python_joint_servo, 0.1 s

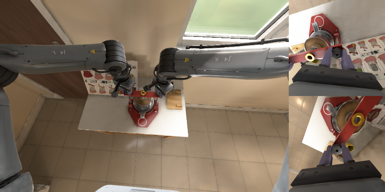R joints 120 10 -129 100 -53 24 -136, 483 -65 264, 0 0 -100, 73 68 0, 32. L joints 111 25 -116 102 -69 15 142, 482 125 265, 0 0 -100, 41 91 0, 32. Torso joints 531. Base. Head 4 66. Camera 219 4 801, 41 3 -91, 7 -100 0
right.servo_j([2.102, 0.182, -2.252, 1.747, -0.924, 0.419, -2.372])
right.gripper.move(0.032)
left.servo_j([1.940, 0.435, -2.026, 1.786, -1.211, 0.265, 2.470])
left.gripper.move(0.032)
torso.move(0.531)
base.move(0.000, 0.000, 0.000)
head.move(0.070, 1.151)

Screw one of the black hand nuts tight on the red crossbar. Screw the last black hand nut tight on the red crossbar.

right.servo_j([2.050, 0.214, -2.180, 1.732, -1.010, 0.385, -1.956])
right.gripper.move(0.000)
left.servo_j([1.971, 0.421, -2.071, 1.791, -1.170, 0.286, 2.021])
left.gripper.move(0.000)
